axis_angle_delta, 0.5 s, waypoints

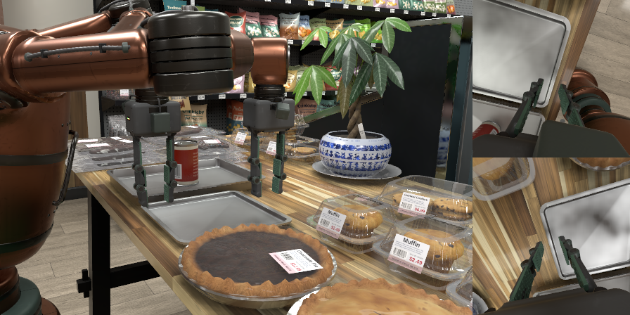R 583 -330 67, 0 1 -100, -100 0 0, 40. L 356 -271 65, 0 0 -100, -100 0 0, 40. Camera 79 -1080 319, 48 85 -21, 87 -49 1

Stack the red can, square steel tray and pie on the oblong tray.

right position: 0.0 0.1 -3.9; gripper: 3.5
left position: 0.0 0.1 -3.9; rotation: -0.99 -0.03 -0.13 0.1; gripper: 3.5
